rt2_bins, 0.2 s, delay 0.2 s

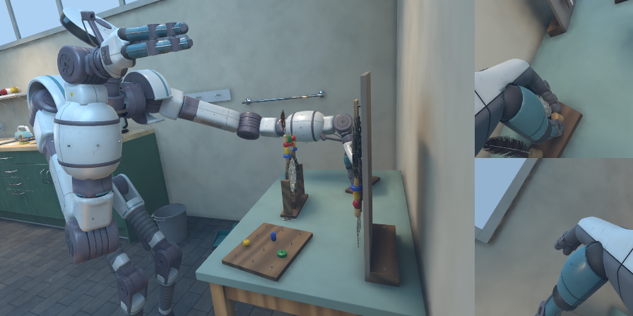R 739 -226 596, 73 68 3, 68 -72 -9, 119, tips 21 -14 152, 30 130 154, 6 130 155. L 868 509 39, 0 0 -100, -69 72 0, 11, tips 21 -41 153, 30 -73 155, 6 -71 154. Base. Camera 1161 -660 501, -58 77 -25, 81 57 -13

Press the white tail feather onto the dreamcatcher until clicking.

0 128 128 128 128 128 128 0 128 128 128 128 128 128 128 128 128 128 128 128 128 128 128 245 128 122 126 128 130 127 128 127 127 128 128 128
